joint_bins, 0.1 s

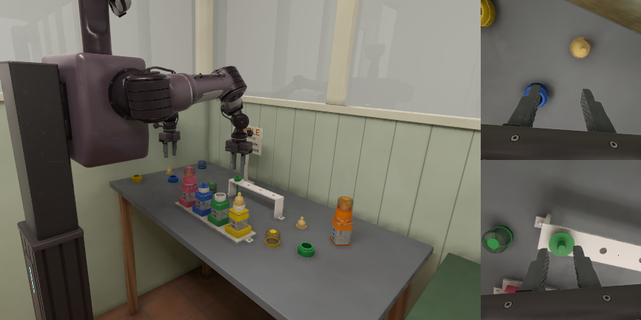R joints 98 -6 -124 48 -67 29 -48, 607 -14 141, 1 0 -100, 25 -97 0, 30. L joints 105 50 -130 72 -65 18 -145, 547 419 123, -1 0 -100, 98 21 -1, 50. Torso joints 771. Base. Camera -276 -826 518, 71 65 -27, 68 -73 4

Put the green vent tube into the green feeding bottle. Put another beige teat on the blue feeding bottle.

128 128 128 128 128 128 128 69 116 121 126 106 134 136 125 115 128 128 128 128
